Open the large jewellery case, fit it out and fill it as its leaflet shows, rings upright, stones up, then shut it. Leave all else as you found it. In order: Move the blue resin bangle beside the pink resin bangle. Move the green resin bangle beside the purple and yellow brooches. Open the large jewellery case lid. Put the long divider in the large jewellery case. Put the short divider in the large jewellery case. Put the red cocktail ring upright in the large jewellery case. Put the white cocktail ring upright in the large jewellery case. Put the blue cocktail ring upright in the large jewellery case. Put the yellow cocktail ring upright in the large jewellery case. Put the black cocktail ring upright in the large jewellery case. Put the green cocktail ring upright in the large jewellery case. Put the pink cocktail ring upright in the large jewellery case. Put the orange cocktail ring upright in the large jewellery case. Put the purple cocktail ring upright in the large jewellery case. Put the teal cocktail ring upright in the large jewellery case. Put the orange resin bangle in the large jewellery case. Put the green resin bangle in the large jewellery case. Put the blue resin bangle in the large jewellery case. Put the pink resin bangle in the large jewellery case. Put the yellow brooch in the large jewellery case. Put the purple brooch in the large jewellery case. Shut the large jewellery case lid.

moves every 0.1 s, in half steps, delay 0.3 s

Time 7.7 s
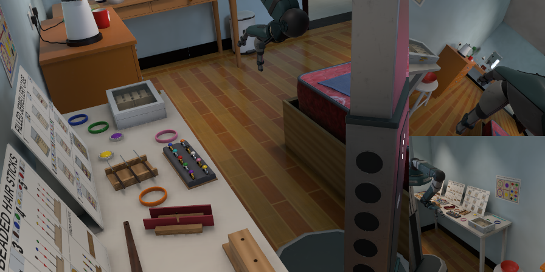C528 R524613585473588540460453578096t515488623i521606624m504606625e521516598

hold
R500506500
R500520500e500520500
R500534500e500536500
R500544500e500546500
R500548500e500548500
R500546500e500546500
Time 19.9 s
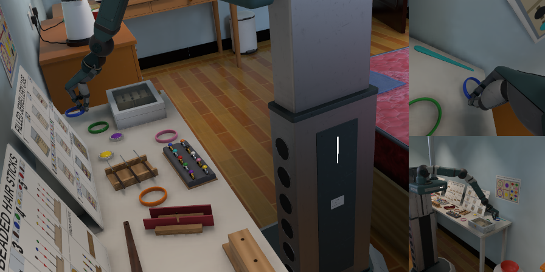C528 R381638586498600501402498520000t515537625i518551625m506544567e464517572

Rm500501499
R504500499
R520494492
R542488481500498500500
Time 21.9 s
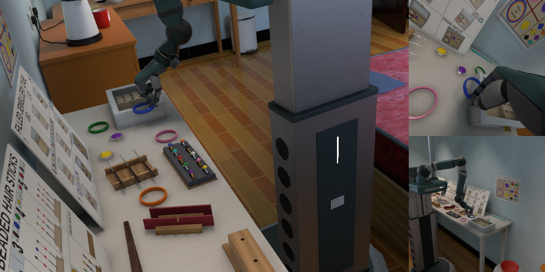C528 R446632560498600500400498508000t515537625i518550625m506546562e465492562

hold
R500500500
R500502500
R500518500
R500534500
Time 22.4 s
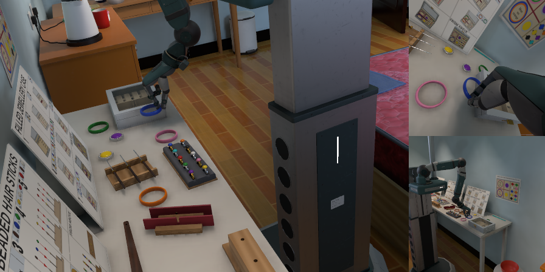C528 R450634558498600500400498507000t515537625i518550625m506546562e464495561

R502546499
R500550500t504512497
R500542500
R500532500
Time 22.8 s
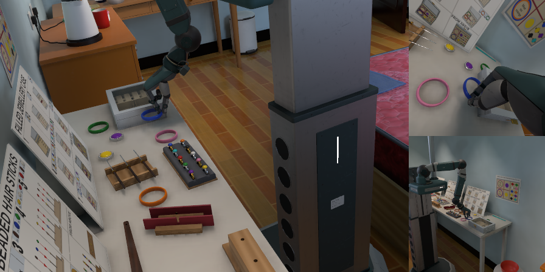C528 R450639558498600500400498507000t515537625i518550625m506546562e463498561

R502524499
R500518500
R500510500
Rt500512496
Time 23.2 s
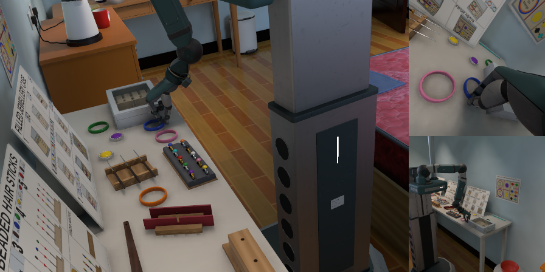C528 R450647558498600500400498507000t516537626i518551625m506546562e462508561

hold
hold
R501508502t500506498i500495498
Rt501500500i500501500
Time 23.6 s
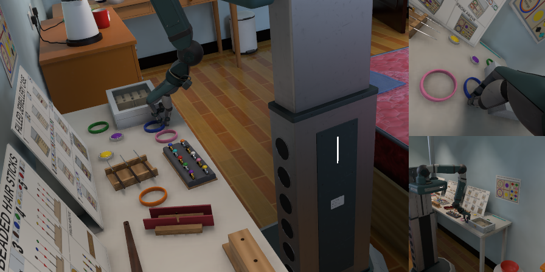C528 R450648558499600500400499507000t515537626i518551625m506546562e462509561

Rt501498500i500502500
R501508502t500496500i500505501
Rt500491499i499513500m500499503
Rt500490499i497518500m500498507
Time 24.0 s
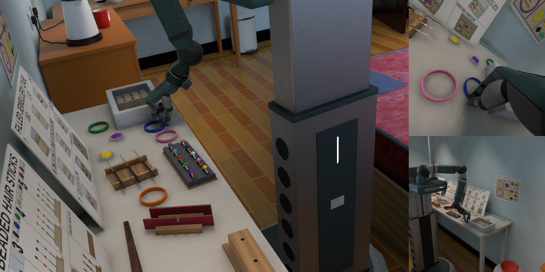C528 R450648558498600500400498507000t515536625i518551625m506546562e462509561

Ri497517499m500498507
Ri497513498m500499506
R501502502t500496501i499506499m500500506
R503496501t500507499i501491498m500500504
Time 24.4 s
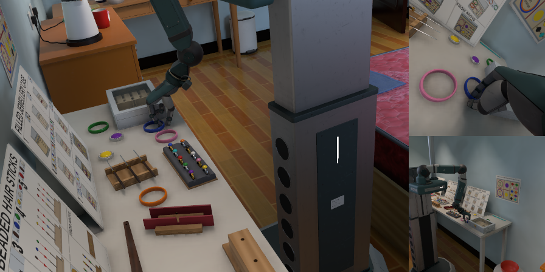C528 R450648558498600500400498507005t515532624i517560625m506544567e462510561

R503486501t502520494i504476494m500501500
R500472500t504533486i506465487m500500497
R500460500t504531484i506469485
R500450500t499493503i498508504m500500502
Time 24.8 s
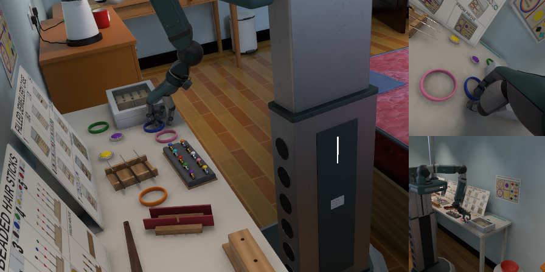C528 R450648558499600500400499507006t515532623i516564623m507543573e462509561

R500450500t500505499i500498500m500500501
R500460500t499489504i498510504m500500502
R500474500m500500502
Ri499508502
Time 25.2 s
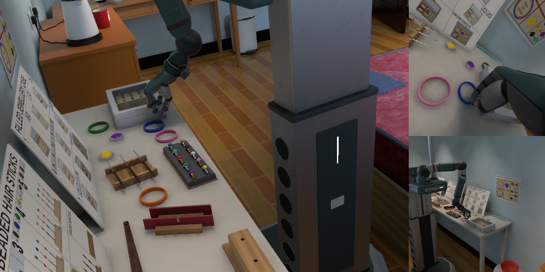C528 R450639558498600500400498507000t516541621i517553623m507543572e463501561

hold
hold
hold
R480496504
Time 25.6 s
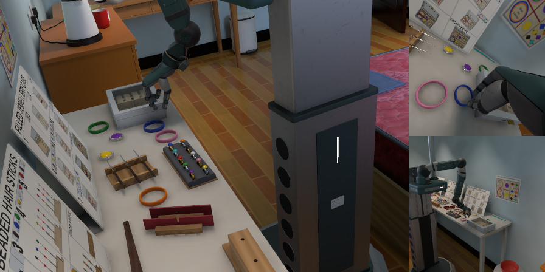C528 R450634558498600500400498507005t515532625i516561625m507543574e464495561

R455492507
R431488510500502500500
R413484513
R405486514500502500500
R401490516
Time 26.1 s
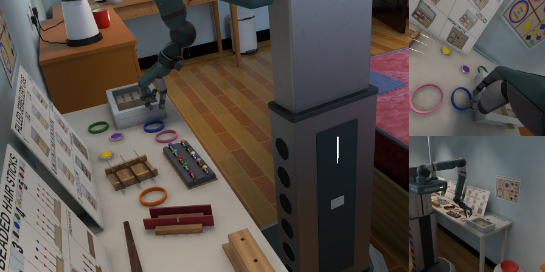C528 R445633559498600500400498507006t515531625i516562625m507544574e464494561

R401494516500502500500
R402500518
R402506518501502502500
R403512517
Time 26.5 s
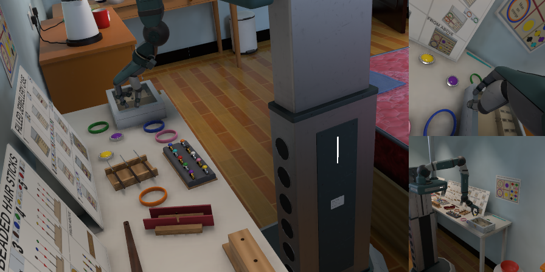C528 R425631562499600500400499508006t515531625i516562625m507544574e465491562

R408514517500502500500
R416516516
R434514513
R457510511
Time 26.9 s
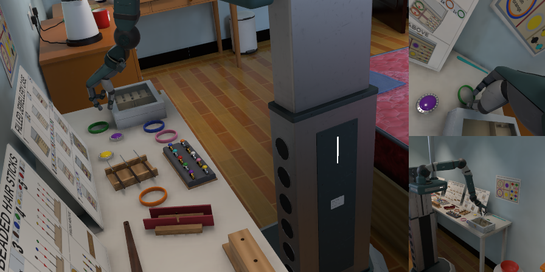C528 R403632565499600500400499510006t515531625i516562625m507544574e464497563

R479506506
R494502502
hold
hold
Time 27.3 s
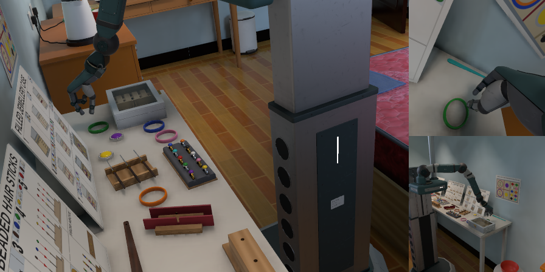C528 R389635568499600500401499510006t515531625i516562625m507544574e463507564

R502518499
R500538500
R500550500
R500550500
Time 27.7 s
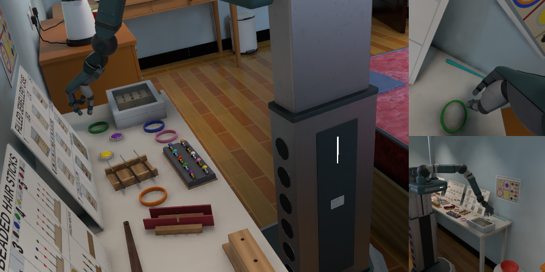C528 R388636568499600500401499510006t515531625i516562625m507544574e463507564

R502542499
R500530500
R500516500
hold
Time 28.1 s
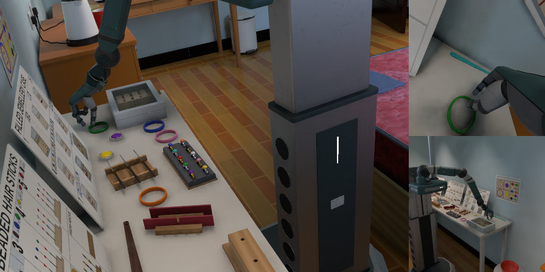C528 R388646568499600500401499510006t515531625i516562625m507544574e463517564

hold
Rt501507499i500496500
Rt501507500
Ri500496500
Rt501507499i501496500
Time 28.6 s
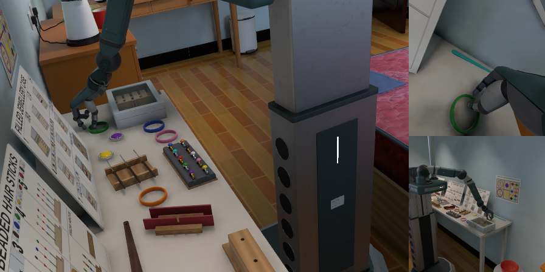C528 R388648568499600500401499510007t514531625i516562625m507544574e463521564

Rt501509499i501496500
Ri501496500
Ri500495500
Rt500507499i500496500
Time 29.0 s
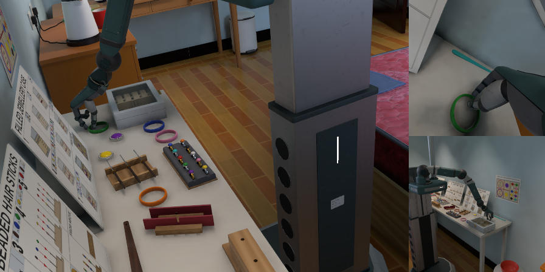C528 R388648568499600500401499510002t515534625i516557625m507544574e463521564

Rt501506498i500498499
Rt501509497i501494497m500500498
Rt501511496i501493496m500500497
Ri501492497m500500497
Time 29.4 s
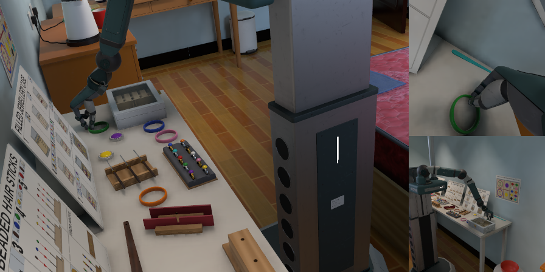C528 R388648568499600500401499510000t515538625i516554626m507544574e463521564

Rm500500497
Rm500500497
Rm500500497
R501506502
R501496502m500500497
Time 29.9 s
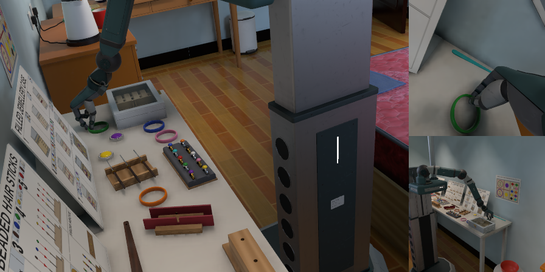C528 R388648568499600500401499510000t515540624i516554625m507544571e463521564

R501482502
R498458501
R500444500t501506498i501494498m500500497
R500448500t501505499i501496499m500501499
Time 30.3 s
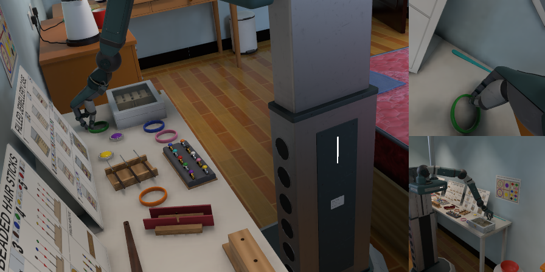C528 R388647568499600500401499510000t514540624i516554625m507544567e463520564

R500460500i501495499m500500501
R500478500
Rm500500502
hold
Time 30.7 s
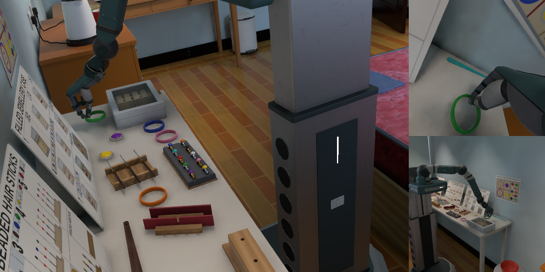C528 R388637568498600500401498510000t514539625i516555626m507544565e463510564

hold
R516496485500498500500
R532492468500496500500
R545488450500492500500
R557490437500488500500
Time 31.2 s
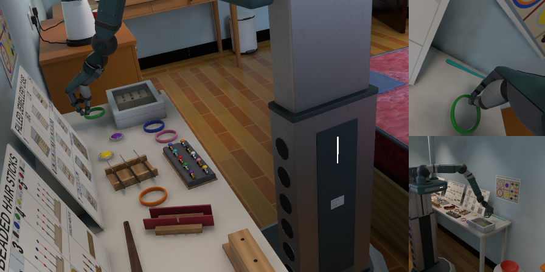C528 R388635568499600500401499510000t515539625i517554626m507544567e463507564

R564492427500486500500
R565494425499486498500
R567498424499486498500
R567502426500484500500t501507498i501493497
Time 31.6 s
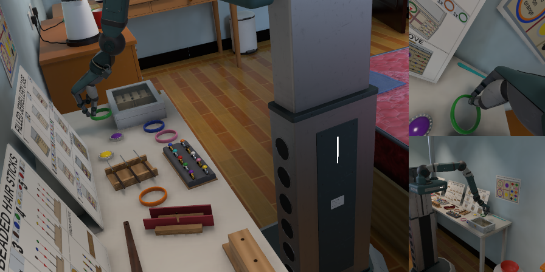C528 R397633558498600500400498504000t515539625i517554626m507544567e463501559

R562504428500484500500t501506498i501494497
R558506434500486500500t501507498
R546508447499488498500t501505499i501496499
R531506464499492498500
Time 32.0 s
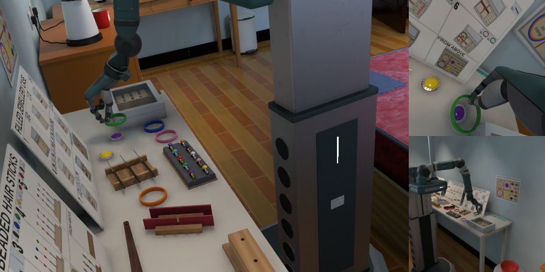C528 R411633542498600500400498493000t515539625i517554626m507544567e464495550

R516502481
Ri500494498m500500501
hold
hold
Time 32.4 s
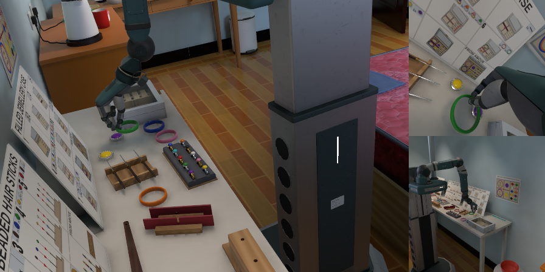C528 R421634532499600500401499484000t515539625i517555626m507544567e465495542

R500518500
R500534500
R500546500
R500548500
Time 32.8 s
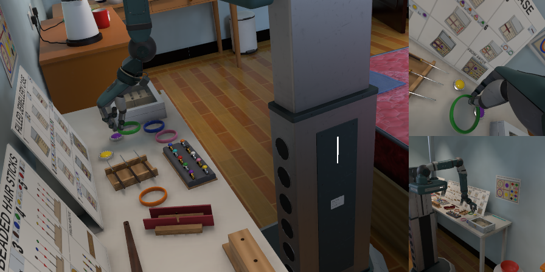C528 R422634531499600500401499484000t515539625i516554626m507544568e465495541

R500540500
R500528500
R500522500
R500518500501500502500
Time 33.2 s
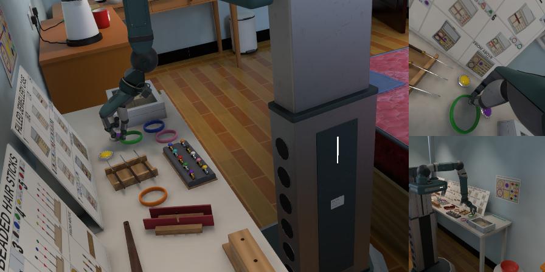C528 R422643530499600500401499484000t515539625i516554626m507544568e464504541

R503510501
Rt501507498i501496499
R501506502500500500500
Rt501507498i501494498m500500499
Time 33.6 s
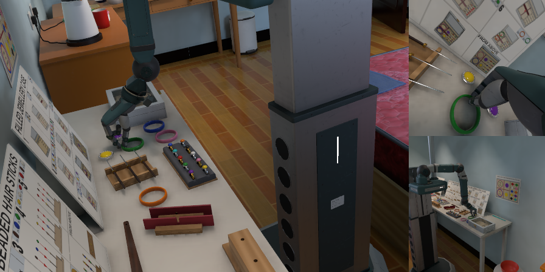C528 R421648530499600500401499484000t515539625i516554626m507544568e463509541

R500506500t501506498i501495498
Rt500502499i500498499
Rt500499500i500501500m500500501
Rt500497500i499503500m500500501
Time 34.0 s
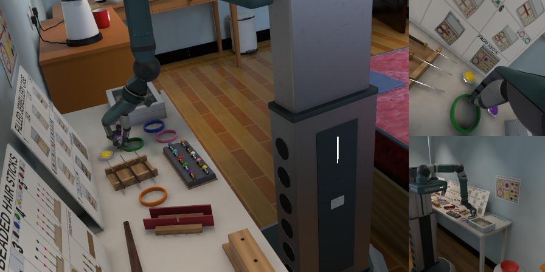C528 R422648530499600500401498484000t515540625i516555626m507544568e463509541

Rt500495500i499505500
Rt501490500i499509500m500500502
Rt501489500i499509500m500499504
Rt501489500i499508500
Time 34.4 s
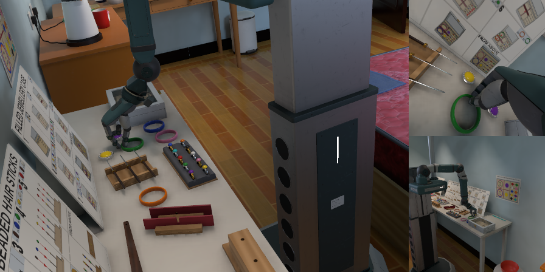C528 R422648530498600500401498484000t514539625i516556626m507544568e463509541

Rt501490500i499506500m499499503
Rm499500502
Rt500501500i500499500
Rt501513497i502489497m500500499
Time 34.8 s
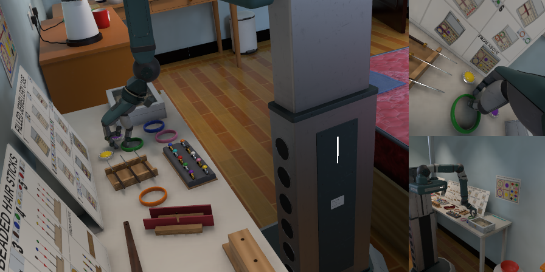C528 R421648530498600500401498484006t515532624i515563625m507544571e463509541

Rt502526492i504477492m500500497
Rt504536484i506467484
Rt503524489i504478489m500500497
R500494500t502517493i503484493m500500497
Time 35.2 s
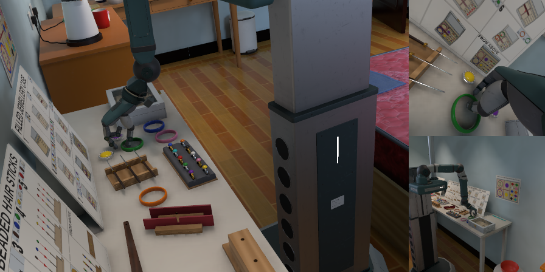C528 R422648530498600500401498484007t516531623i516563625m506543573e463509541

R500486500t501509497i501491497m500500497
R500476500t501502500i498498499m500500497
R501468502t503498501i492501500m500500497
R501456502t506496501i497502500m500500497
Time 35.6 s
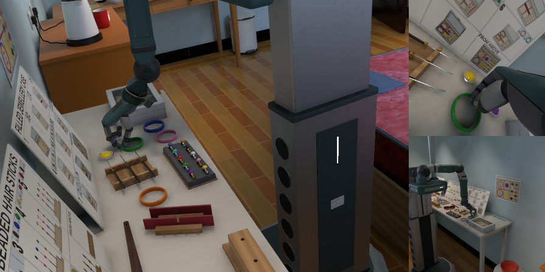C528 R422648530498600500401498484000t516542621i520554623m506543569e463509541

R502448499t504499501i498501501m500500497
R500454500t502499501i499502501m500501499
R500466500t500499501i499502501m500501501
R500482500t498496501i500502501m500500503
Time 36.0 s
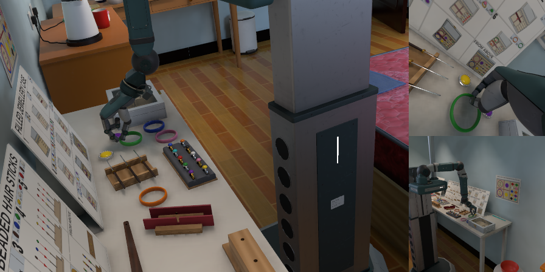C528 R422641531498600500401498484000t515539622i517556623m506544565e464502541

Rt498493501i499505501m500499506
Rt498494501
hold
Rm500500502
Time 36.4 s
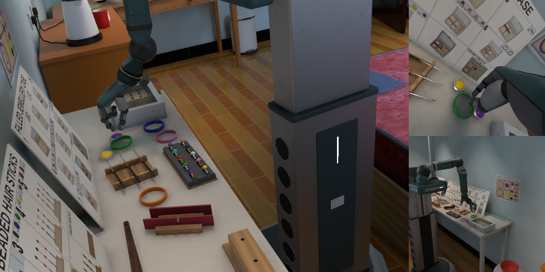C528 R422634531498600500401498484000t517537623i516559625m506544565e465495541

Rt500499500i500501500m500500502
Rt500492502i500510502m500500506
Rt499477502i499525502m499507530
Rt500465500i502534500m498532549
Rt500464497i505532497m499557546
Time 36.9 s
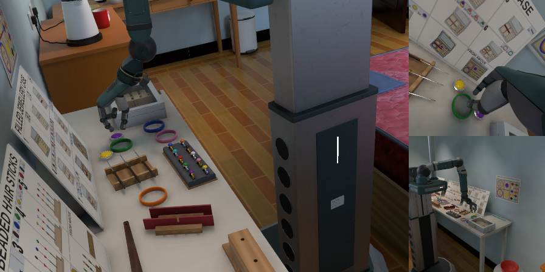C528 R422634530498600500401498484007t515532624i515563625m506543571e465495541

Rm500552526
Ri503509498m499532506
Ri502503499m499516500
hold
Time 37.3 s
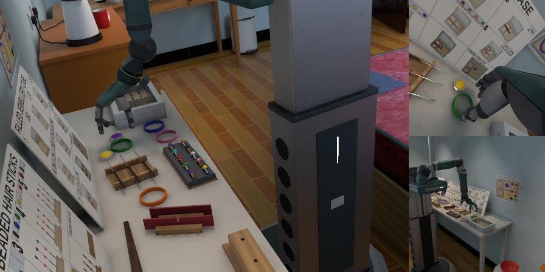C528 R422634530498600500401498484067t515500626i518597626m505569619e465495541

hold
hold
hold
hold
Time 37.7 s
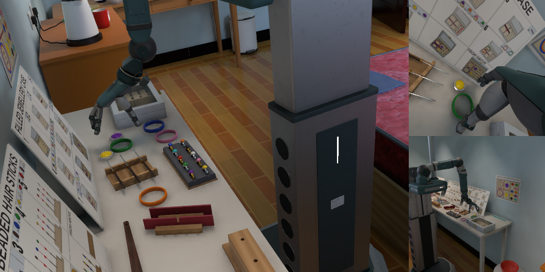C528 R422634530498600500401498484096t515488623i521604625m504604626e465495541

hold
B501500497
B506500486
B513500471
R500500504 B517499461
B515499463
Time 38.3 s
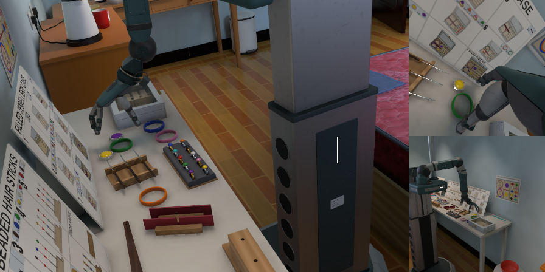C528 R421634531498600500401498484096t515488623i521603625m504606626e465495542

B509500479
hold
hold
R500500500
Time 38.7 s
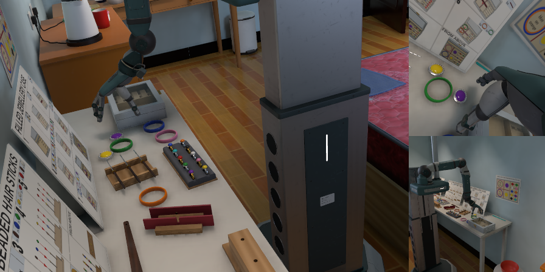C528 R418634552499600499400498495096t515488623i521603625m504606626e463495556

hold
hold
hold
hold
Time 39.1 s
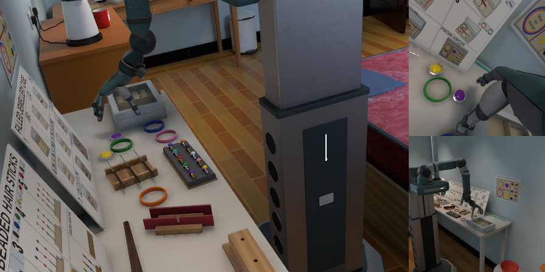C528 R419634551498600500400498495096t515488623i521603625m504606626e463495557

hold
hold
hold
hold
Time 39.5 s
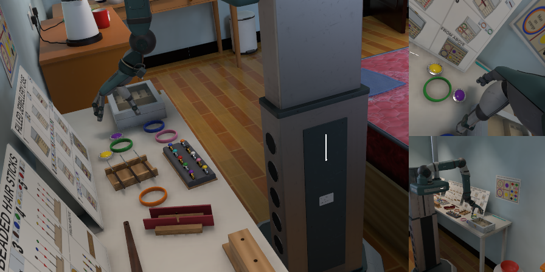C528 R419634551498600500400498495096t515488623i521603625m504606626e463495557

hold
hold
hold
hold
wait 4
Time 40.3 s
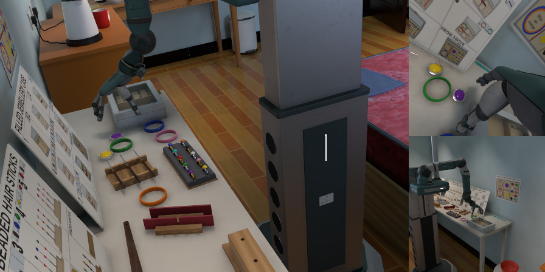C528 R419634551498600500400498495096t515488623i521603625m504606626e463495557

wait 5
R515490516500504506500t500510501i500496500m500495499
R531482535499508513500t500517501i500490500m500489499
R546474555499512520500m500489500
R555470568500516526500t500512500i500494498m500487500
R560470575501518530500t500514500i500493499m500487500
R561476579503520529500t500515500i500489500m500488500
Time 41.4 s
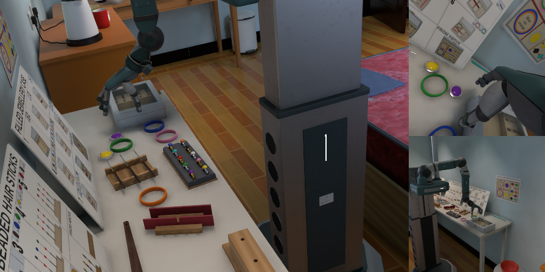C528 R423631556492600500400492499081t515500624i521594627m504598625e463494560

R560482580505520528500t500514500i500487500m500488500
R559488578505522528500t500510500i500488500m500488500
R556494577505522528500t500501500i500488500m500488500
R551498574507522527500t500501500i500495500m500495500
